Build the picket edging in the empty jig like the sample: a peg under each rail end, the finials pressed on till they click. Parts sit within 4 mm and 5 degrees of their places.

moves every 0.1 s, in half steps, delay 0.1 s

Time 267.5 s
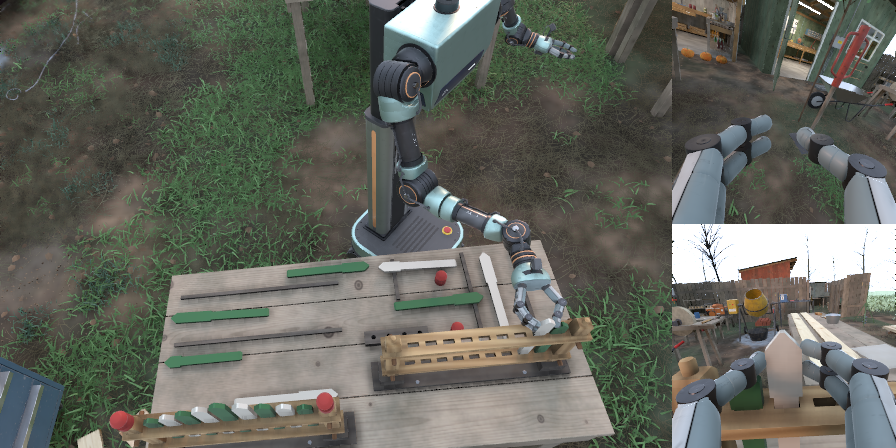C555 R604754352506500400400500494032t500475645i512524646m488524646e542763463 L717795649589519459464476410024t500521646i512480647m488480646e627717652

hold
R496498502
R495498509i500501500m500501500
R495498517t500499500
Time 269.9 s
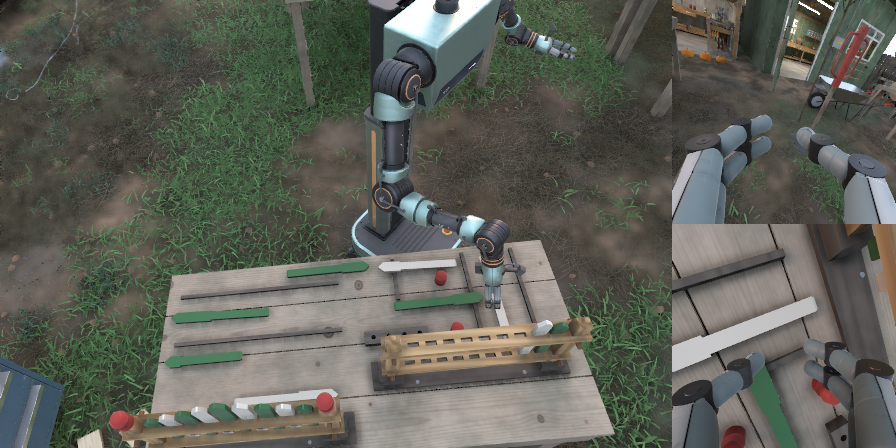C555 R591805394514597481485483403038t500472645i512527646m488527646e523761456 L717795649589519459464476410024t500521646i512480647m488480646e627717652

R463516529532468513500
R471516520525478509500
R481520509514488505500
R490518505506494503500
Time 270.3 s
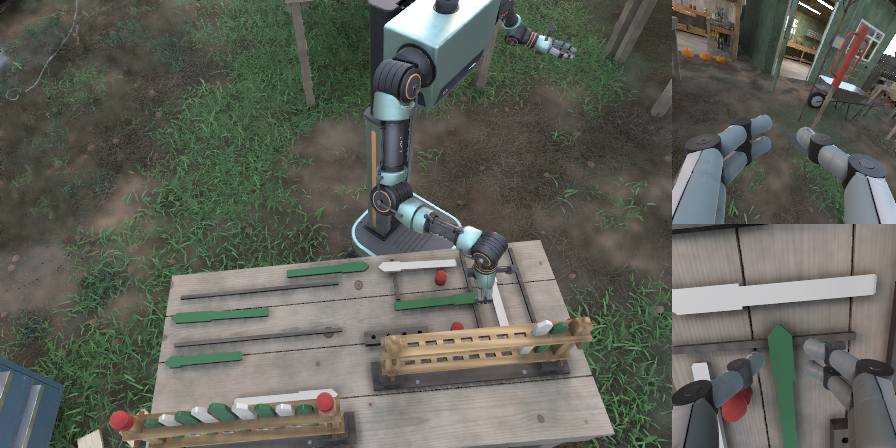C555 R584809400507600503506503400038t500472645i512527646m488527646e523760452 L717795649589519459464476410024t500521646i512480647m488480646e627717652

hold
hold
hold
hold
hold
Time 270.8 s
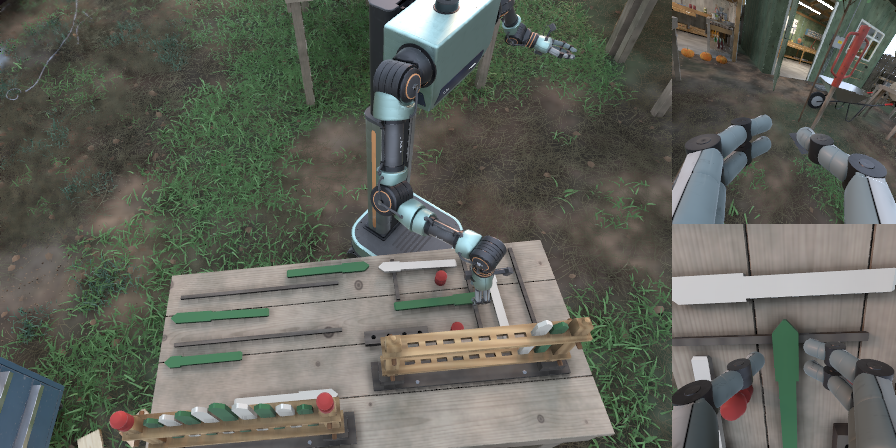C555 R584811400506600505508504400038t500472645i512527646m488527646e523760452 L717795649589519459464476410024t500521646i512480647m488480646e627717652

R499498499
R500498500
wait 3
R497510500t500495500i500505500m500504500
R497522500499500501500
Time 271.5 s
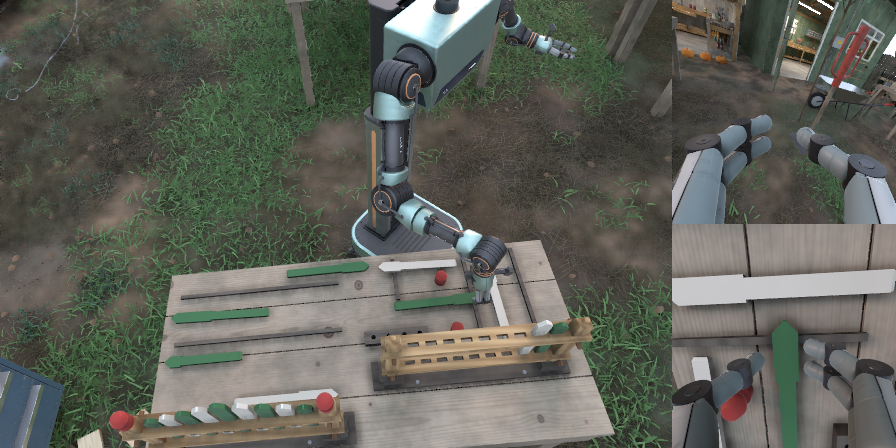C555 R584812400506600505508504400039t500471645i512528646m488528647e523760452 L717795649589519459464476410024t500521646i512480647m488480646e627717652

R499538501497500503500m500504500
R499548501
R499544501
R499530499
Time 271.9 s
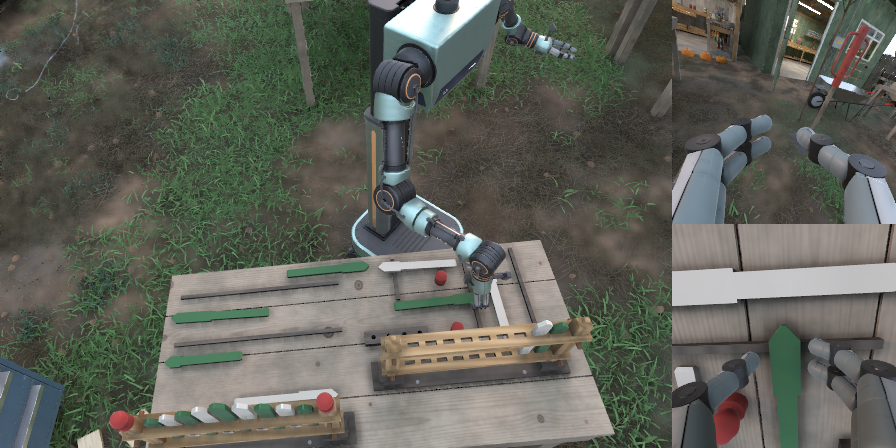C555 R584820401504600504508503400047t500468645i512532646m488531647e525761455 L717795649589519459464476410024t500521646i512480647m488480646e627717652

R499520499
R497512500
hold
R497502500
